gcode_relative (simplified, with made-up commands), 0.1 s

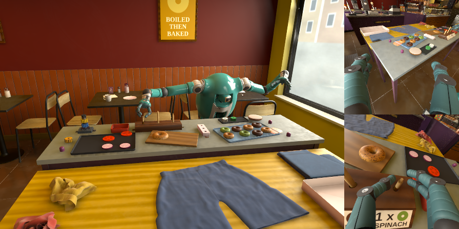R 532 -771 970, 85 -20 -48, -3 -94 34, 24, tips 0 -21 146, 12 20 146, -12 20 146. L 341 435 1089, 72 -61 -32, -64 -77 1, 126, tips 0 75 145, 12 -74 147, -12 -74 147. Base. Camera 2092 -844 1514, -93 17 -33, 18 98 0

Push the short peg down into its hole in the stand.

T1 G91 G1 X-0.3 Y-1.6 Z4.2 A3.2 B-0.2 C0.0 S24.1
